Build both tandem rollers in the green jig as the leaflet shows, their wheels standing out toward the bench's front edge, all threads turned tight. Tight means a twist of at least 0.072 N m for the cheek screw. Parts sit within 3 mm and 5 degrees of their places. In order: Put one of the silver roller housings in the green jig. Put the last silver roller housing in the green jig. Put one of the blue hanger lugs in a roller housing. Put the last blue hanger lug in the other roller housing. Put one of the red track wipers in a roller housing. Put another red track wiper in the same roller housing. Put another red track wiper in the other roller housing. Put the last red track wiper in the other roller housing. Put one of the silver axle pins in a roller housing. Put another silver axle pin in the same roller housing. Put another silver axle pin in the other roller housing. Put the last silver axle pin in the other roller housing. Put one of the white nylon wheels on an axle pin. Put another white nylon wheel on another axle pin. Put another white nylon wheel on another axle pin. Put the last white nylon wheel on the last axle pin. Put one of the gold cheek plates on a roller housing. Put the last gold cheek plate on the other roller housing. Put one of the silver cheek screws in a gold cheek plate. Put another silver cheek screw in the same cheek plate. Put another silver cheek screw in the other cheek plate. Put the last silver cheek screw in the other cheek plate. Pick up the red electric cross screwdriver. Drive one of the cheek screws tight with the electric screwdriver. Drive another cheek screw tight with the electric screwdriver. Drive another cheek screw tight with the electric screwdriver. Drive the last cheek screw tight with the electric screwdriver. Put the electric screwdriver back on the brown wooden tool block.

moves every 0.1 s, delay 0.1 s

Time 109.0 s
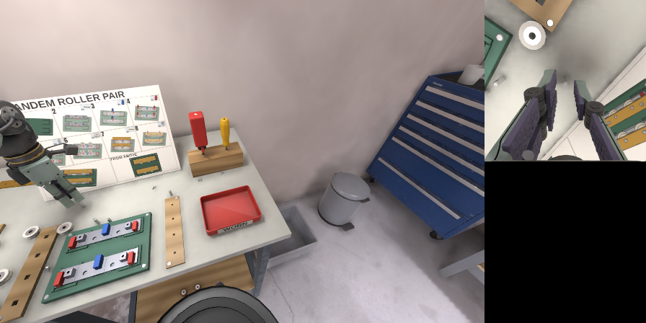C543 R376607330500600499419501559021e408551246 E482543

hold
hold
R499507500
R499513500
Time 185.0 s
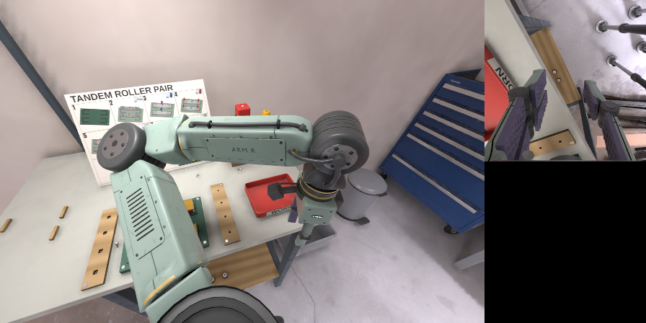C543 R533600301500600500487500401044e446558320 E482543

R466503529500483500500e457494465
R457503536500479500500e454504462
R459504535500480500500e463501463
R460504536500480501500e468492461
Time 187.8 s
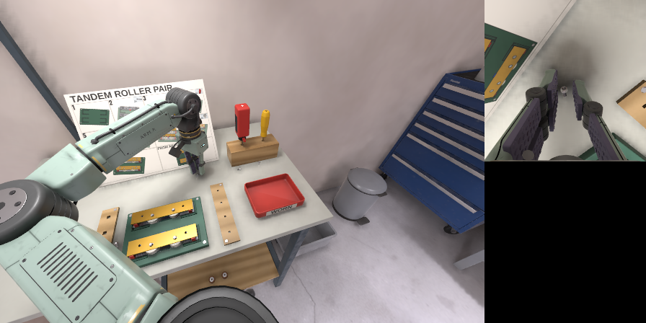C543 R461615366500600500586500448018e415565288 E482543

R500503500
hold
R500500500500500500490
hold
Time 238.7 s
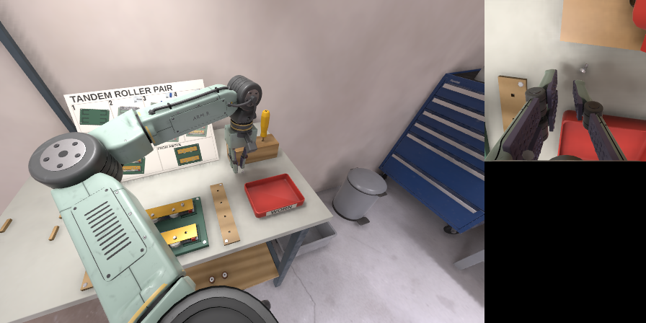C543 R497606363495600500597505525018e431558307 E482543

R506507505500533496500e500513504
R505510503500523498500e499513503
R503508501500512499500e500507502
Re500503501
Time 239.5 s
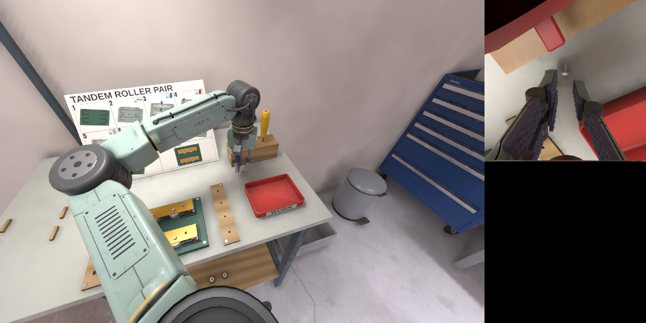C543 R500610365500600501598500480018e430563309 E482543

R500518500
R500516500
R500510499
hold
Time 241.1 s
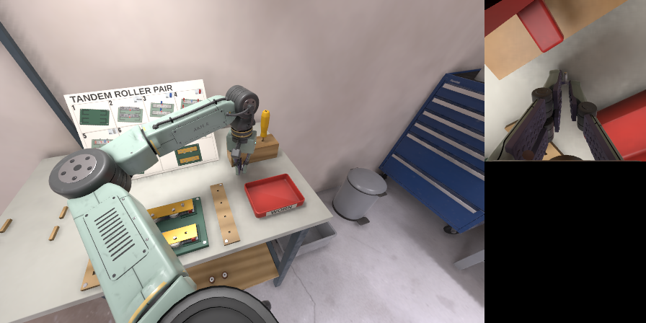C543 R499612364500600501596500473008e430565308 E482543

R481494489503540502500e485505484
R478497487503546503500e482507480
R478498486503547504500e483496476
R478499487503547506500e483490473
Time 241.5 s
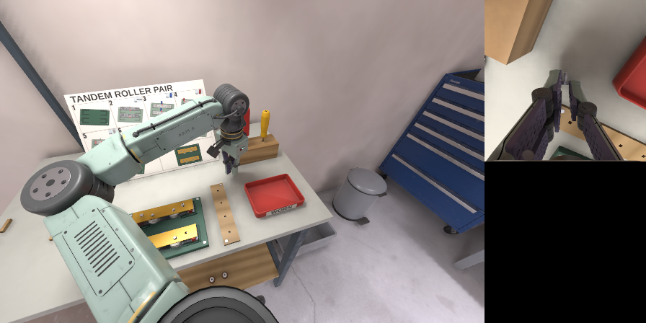C543 R491609359498600506564506424008e423566301 E482543

R477498486503548507500e484496474
R477498486502548507500e484507476
R477499486502548507500e484509474
R478499487502548508500e485510474
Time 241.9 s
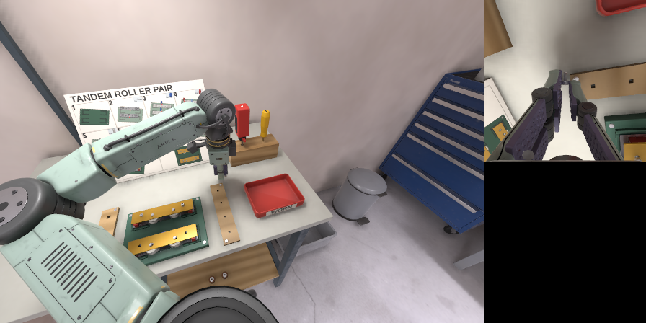C543 R481608353496599513499513401008e416565290 E482543

R478499486501548509500e487510475
R478499486501548511500e488508474
R477499486501548511500e488508471
R478499487501545511500
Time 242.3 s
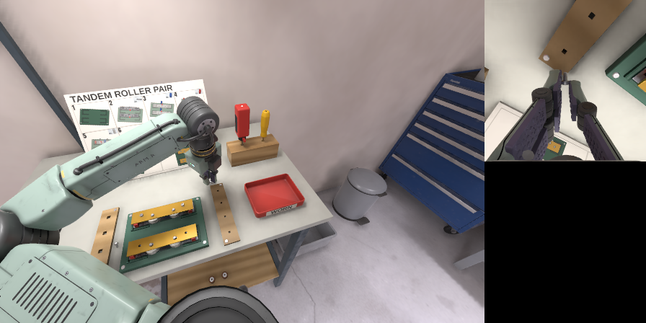C543 R471608347494598520434511426008e410569279 E482543

R481503489500538510500
R486508491500530508500
R492507495500517505500
hold
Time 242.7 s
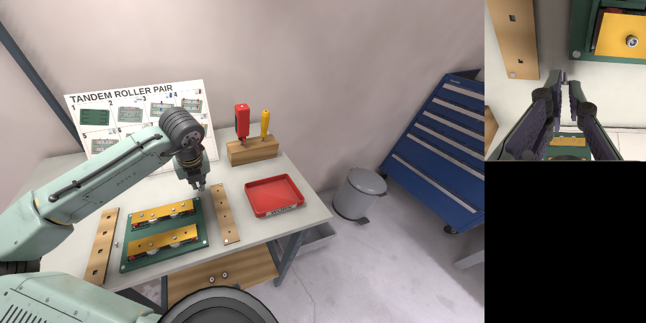C543 R464610343493597524405501468008e406574268 E482543

hold
R500509499
R500516498500501501500
R500513497
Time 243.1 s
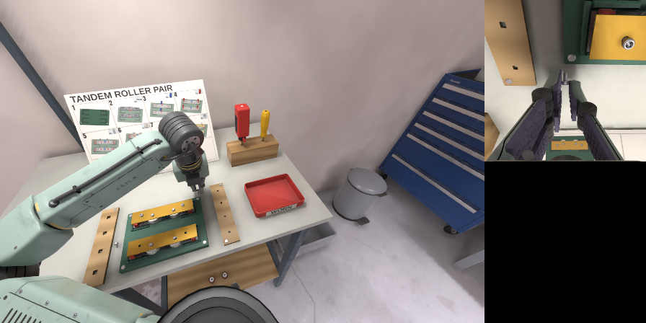C543 R464612343492597524405500469008e406576267 E482543

R501504496499500500500
R501499496497499499500e500494500
R501497497494500498500e501493504
R501497497490500497500e501485505
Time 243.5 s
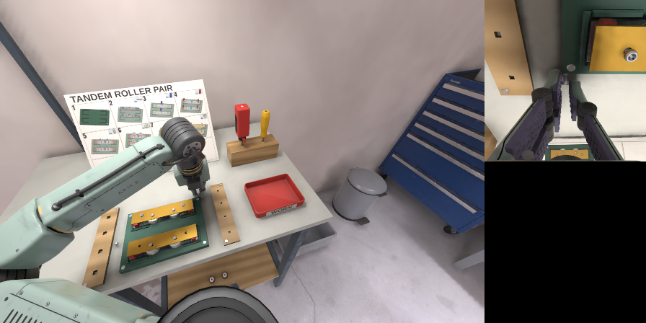C543 R464614341492597522405499469009e406576266 E482543

R502497496487500496500e504477509
R502497496486500495500e504479509
R501498497487500495506e505483510
R501499498492500497500e504484505
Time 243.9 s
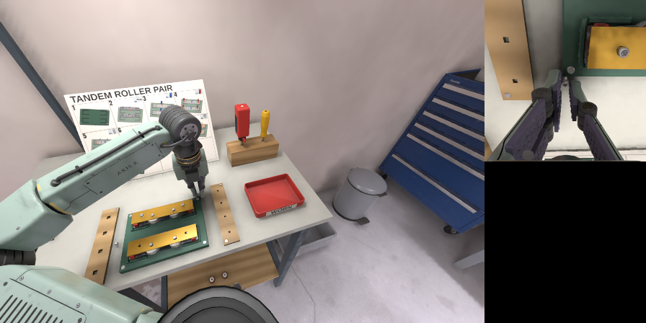C543 R464613340498600505405500470009e407569270 E482543

R501498499e503485501
R500495500499500500500e502489500
R498489499499500500490
R495479494
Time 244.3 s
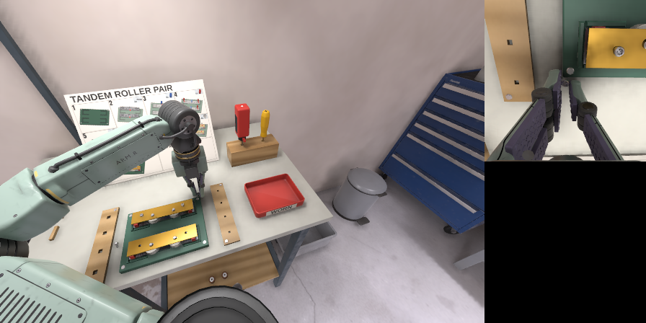C543 R464612340500600500405499470009e408563271 E482543

R490470485e498486481
R482470474e498474462
R476475465e497478450
R472484458e496495447
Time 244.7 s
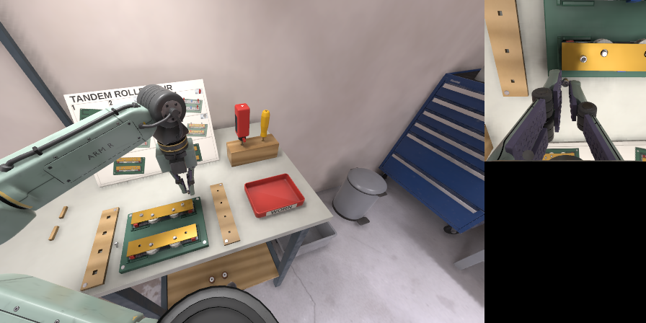C543 R459600332500600500405500470008e408557262 E482543

R469492454e499498439
R469498454e503497434
R469500454e506503436
R471501457e511502441
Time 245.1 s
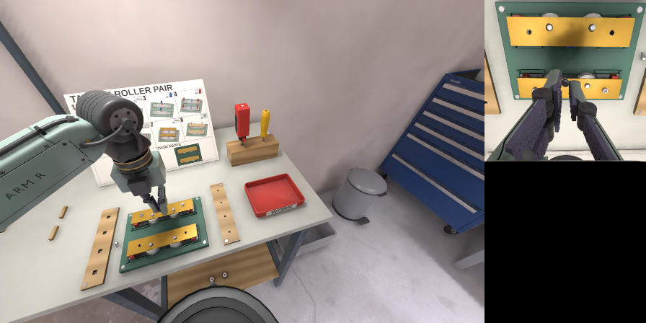C543 R444597311500600500405500470008e408555230 E482543

R474503462e515498447
R482506474e511501464
R490509485e505505481
R496508495e501504493
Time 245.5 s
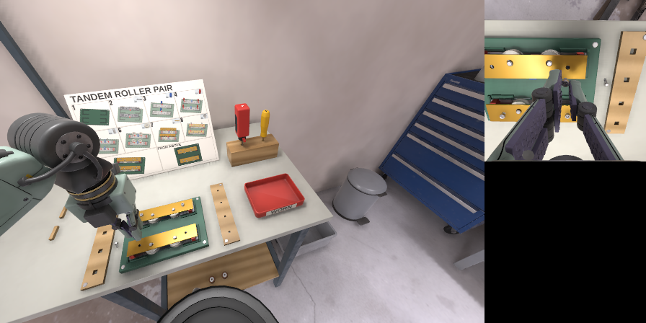C543 R437599300500600500405500470008e412555215 E482543

R499503499
hold
hold
R501503500
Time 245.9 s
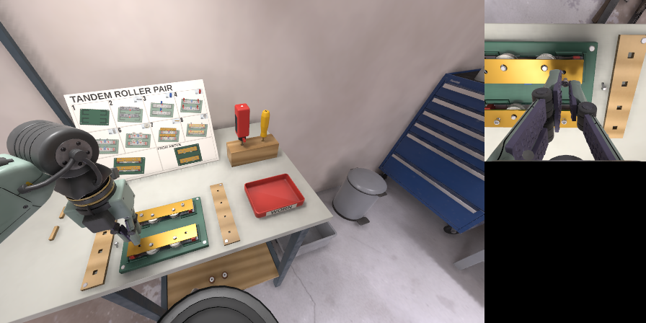C543 R436600299500600499405499470008e413556214 E482543

R501505500
R501506501501500500500
R501507501
R501509500
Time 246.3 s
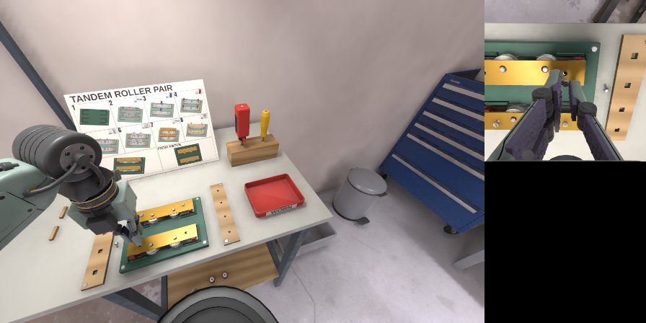C543 R436602299500600500405500470008e412557213 E482543

R500510500
R500509500
R500507500
R500504500
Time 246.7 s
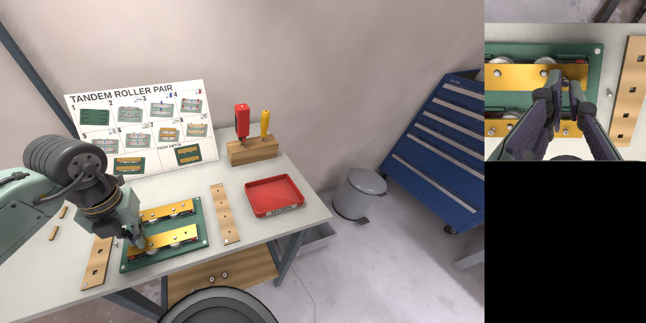C543 R437606299500600500405500470008e412560213 E482543

R499502500
R499502500e501498498
R500503500
hold
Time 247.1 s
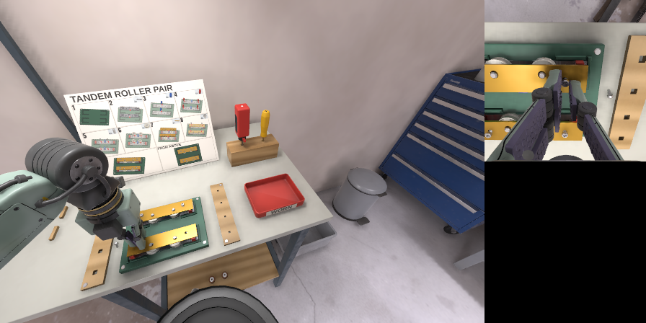C543 R436607299500600500405500470008e412560213 E482543

hold
R500501500
hold
R500500500500501499510
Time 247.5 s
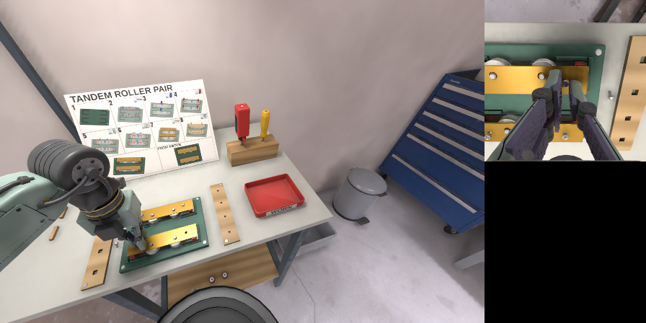C543 R436608299500600500405500470008e412560213 E482543

R500500500500500500509
R500500500500500500500
hold
R499498500500499500500
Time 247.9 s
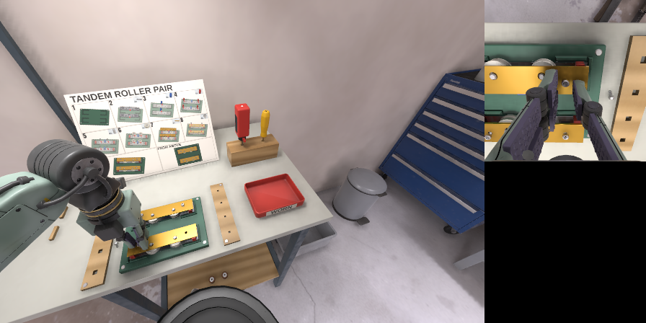C543 R436608299500600500405500470017e412561213 E482543

R497492500501493500500
R493487501502485500500
R487490503504472500500e508487490
R482496505506461500540e510487487
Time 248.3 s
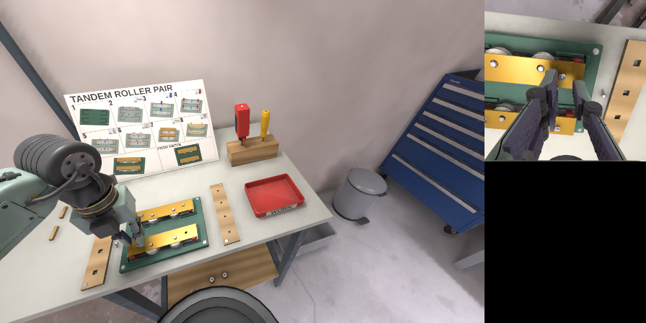C543 R434604299500600502410501456017e413559212 E482543

R481500506507457500540e510489486
R481501506507456499540e510489486
R481500505507456497540e509491488
R480500505508455496538e509493488
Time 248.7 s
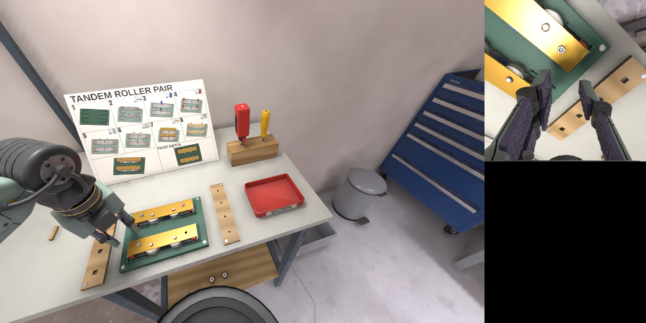C543 R426604302497599511453508412037e417554206 E482543

R480500506509456496500e509493489
R481501506508458495500e508493491
R485506504506467496500e505497493
R490510502505477497500e503501495
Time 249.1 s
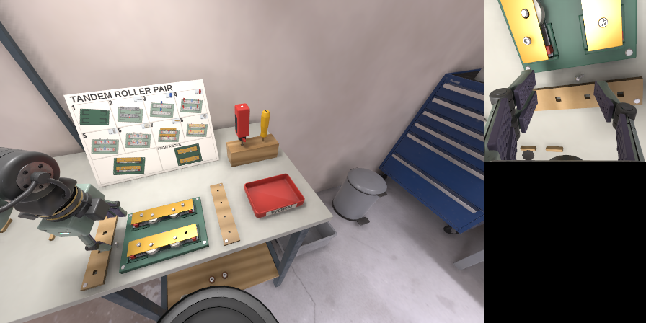C543 R418604304494598519514520403070e420551202 E482543

R495508501503489498500
R498503500501496499500
hold
hold
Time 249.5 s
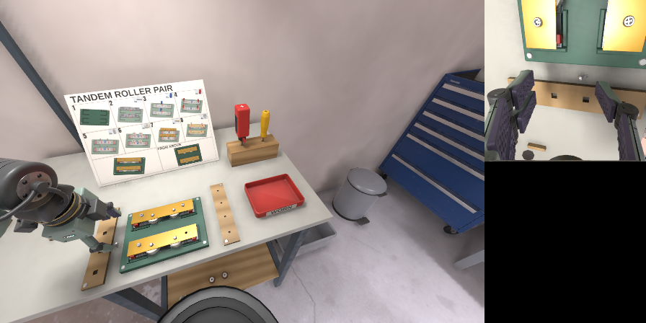C543 R416607304494597522529523407070e421551201 E482543

R501505501
R501511502500500501500
R501513503
R500512503
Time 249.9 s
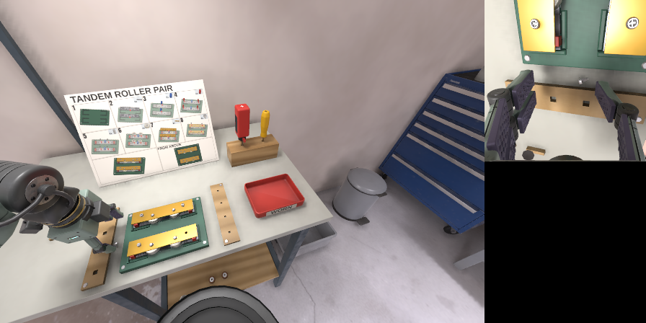C543 R417611305493597522529523407070e420553201 E482543

R499512502
R499511502e499500502
R499507501e500499501
R497502501
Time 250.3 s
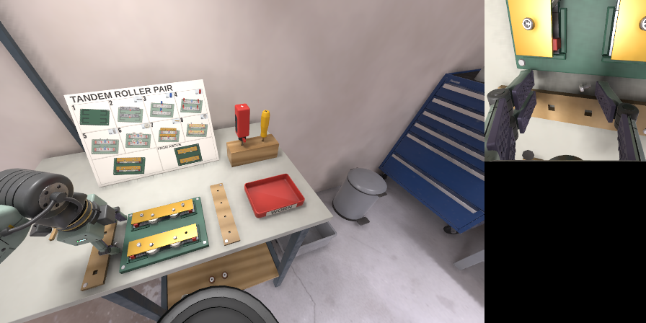C543 R416615306493597522529523407070e419554202 E482543

R495500507
R494500515
R494500519
R494501519
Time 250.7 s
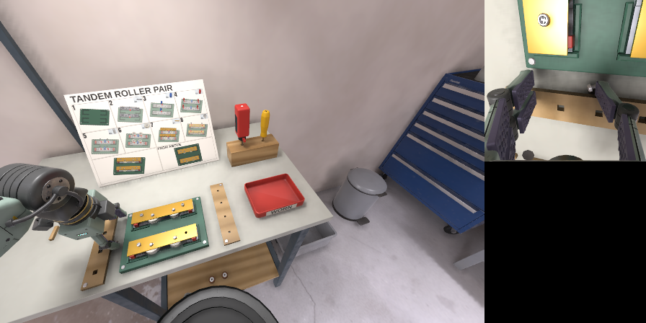C543 R414615310493597521529522407071e417554205 E482543

R494501519e492498518
R494501519e493498518
R494501519e493500517
R494501519e494499517
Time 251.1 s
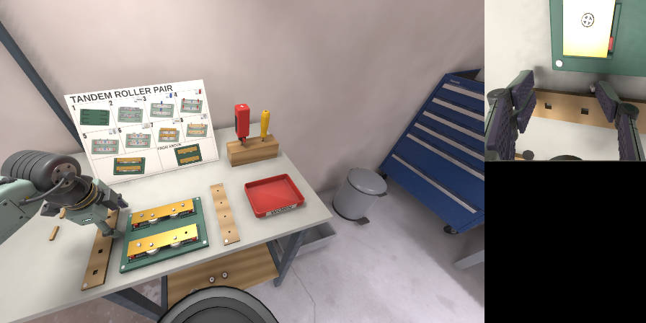C543 R412615318493598521529522407071e414553214 E482543

R494501520
R494501519
R494502519
R494501519
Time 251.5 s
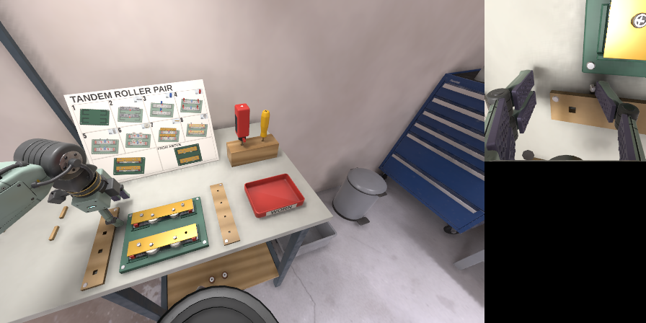C543 R409615326493598521529522407071e411553221 E482543

R494501519
R494501519e496500517
R494501517e497500515
R495501516e498499514
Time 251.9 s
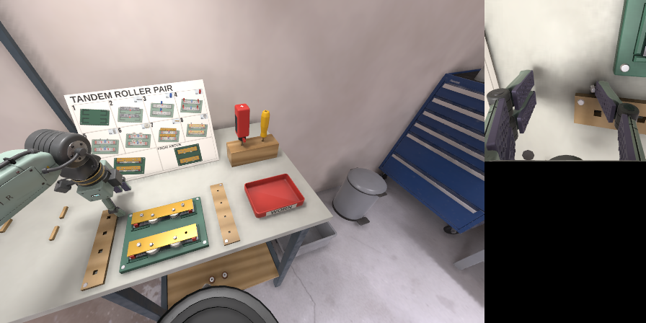C543 R407615334493598521529522407071e409553231 E482543

R496501515
R495501515
R495501515
R496501513
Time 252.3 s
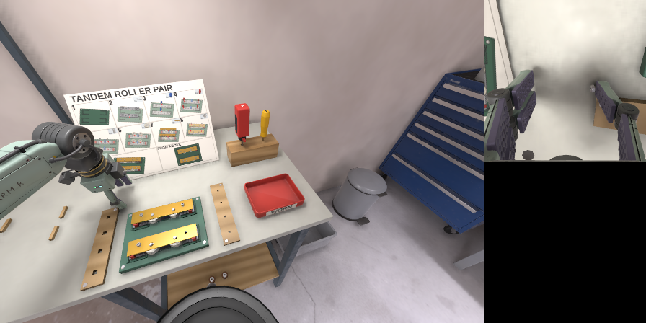C543 R405614340493598521529522407071e408553236 E482543

R498501507
R499500501
R501494496499500500500
R502488494496500499460
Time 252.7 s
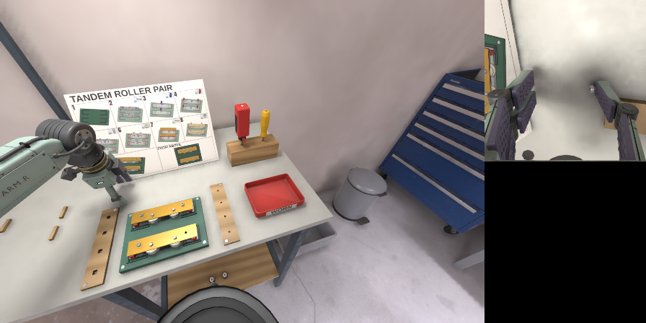C543 R404614342493598521529522407070e407554239 E482543

R503487490487500496460
R503490488481500494460e504484529
R503494492486500495463
R501497497494500498500
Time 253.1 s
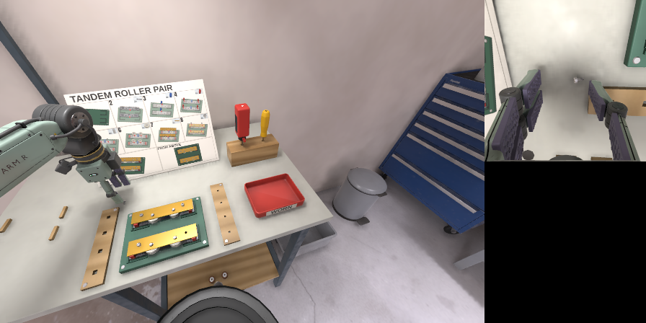C543 R406610338499600502530503405051e408550244 E482543

R500500499
hold
hold
hold
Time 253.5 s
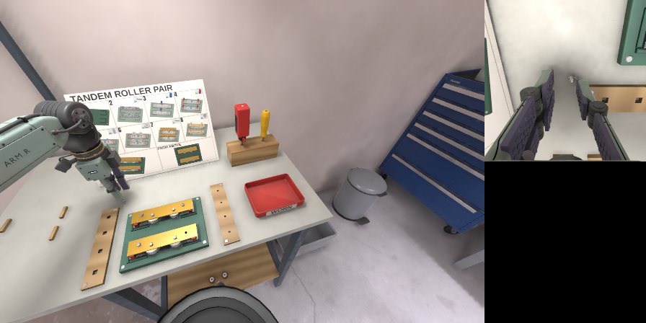C543 R406609337500600500530500404026e409549247 E482543

R500493500500492500500e498506501
R500487500500483500500e498506501
R500490500500470500500e501497500
R500496500500459500492e501496500
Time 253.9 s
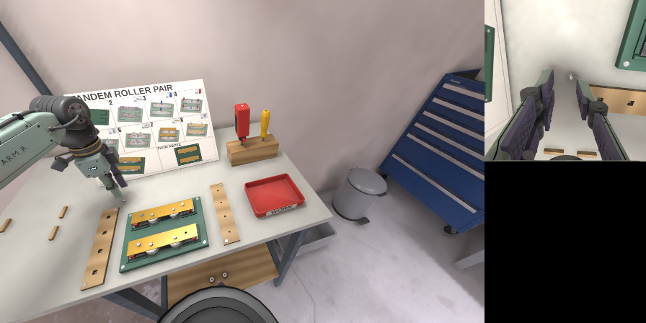C543 R406606337500600500545500411026e408550247 E482543

R499500499500454500500e500499500
R499501499500453500500e497509500
R499501499500452500500
R500501500500453500500
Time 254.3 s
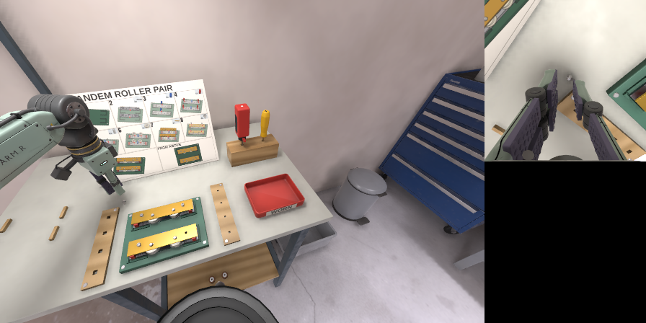C543 R406606337500600500591500458018e408550247 E482543

R500501500500452500500
R500502500501455500500e499502499
R500506499501463500500
R500511499500474500500
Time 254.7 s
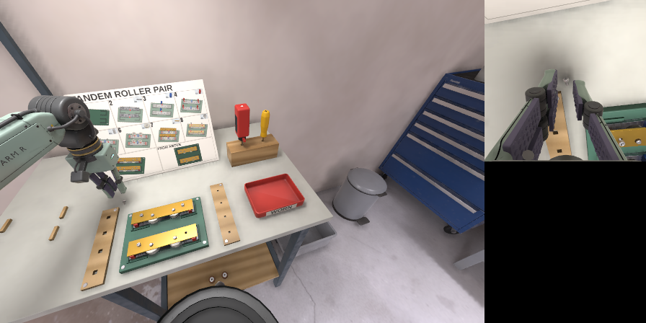C543 R405607337500600500596500529018e408551246 E482543

R500509500500487500500
hold
hold
hold
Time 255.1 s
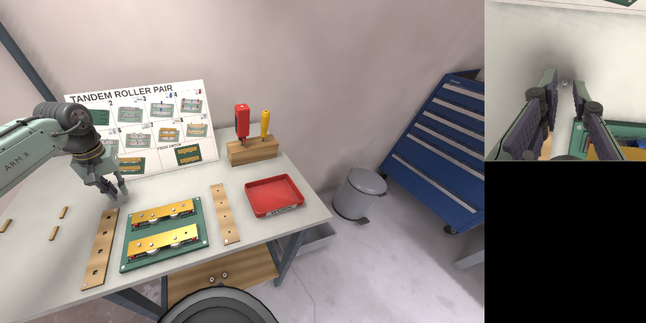C543 R405610337500600500592500540018e408551246 E482543

R499507500499497500500
R499515500499495500500
R499519500500496500500
R500516500
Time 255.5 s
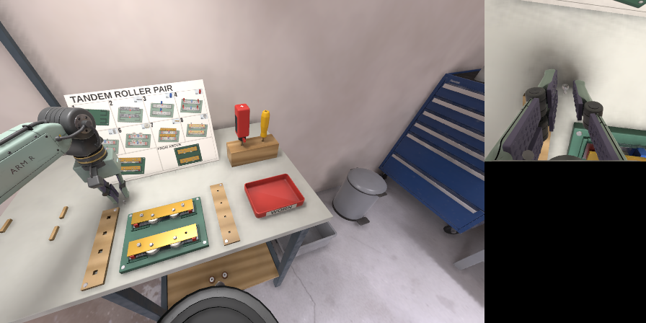C543 R405615337500600500590500544018e407554247 E482543

R500509500
R500504500
hold
R500500500500500499490
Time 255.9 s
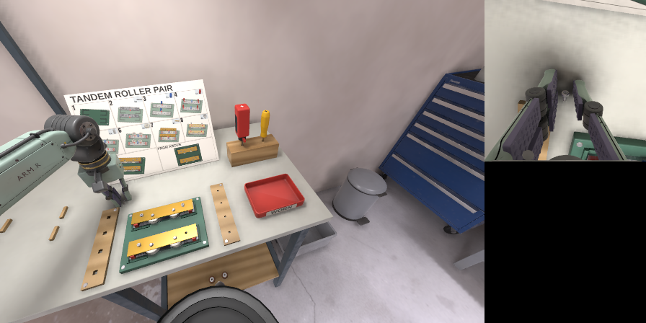C543 R405617337500600500590500544018e407555247 E482543

hold
R500499500500500500500
hold
hold
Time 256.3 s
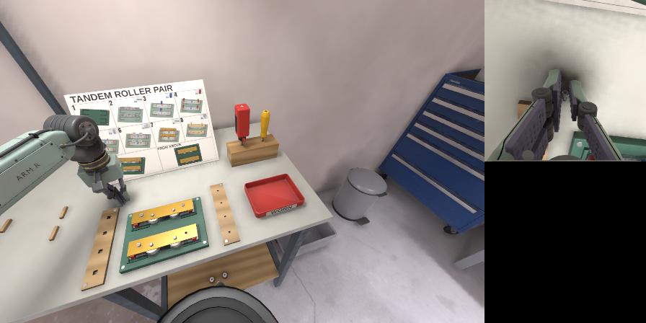C543 R405617337500600500590500544009e407555247 E482543

hold
R502490498501501500497e503491495
R505479495504502501500e504488487
R512477487509506504500
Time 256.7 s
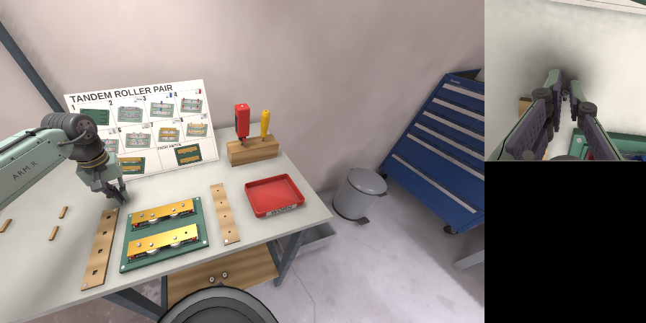C543 R406613336499600502590500543009e408552244 E482543

R519484480513509505500
R520495479514509506500
R518503481513508505500
R511504489508505503500e505507473
